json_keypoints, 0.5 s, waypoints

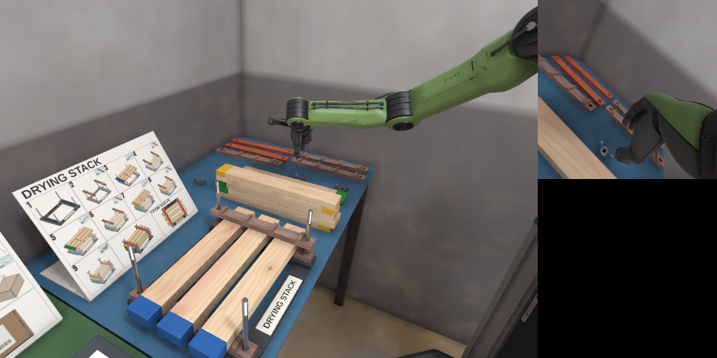R 367 -646 141, -11 -12 -99, -47 -87 16, 41, tips 15 18 125, 24 75 126, 7 75 126, -10 40 66. Base. Camera 722 326 609, -22 -84 -50, -97 23 3
{"arm": {"points": [380.4, -631.6, 259.8, 381.6, -619.3, 136.6, 352.8, -672.5, 146.2], "thumb": [15.0, 18.5, 124.7], "index": [24.1, 74.8, 125.7], "middle": [6.9, 74.6, 125.7], "ring": [-9.9, 40.3, 66.0]}, "base": [0.0, 0.0, 0.000]}

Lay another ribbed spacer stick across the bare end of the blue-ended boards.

{"arm": {"points": [380.2, -631.2, 260.2, 381.6, -618.7, 136.9, 352.7, -672.1, 146.6], "thumb": [14.8, 18.6, 124.7], "index": [24.1, 74.9, 125.7], "middle": [6.8, 75.1, 125.7], "ring": [-9.9, 40.4, 66.2]}, "base": [23.7, -2.6, -0.220]}
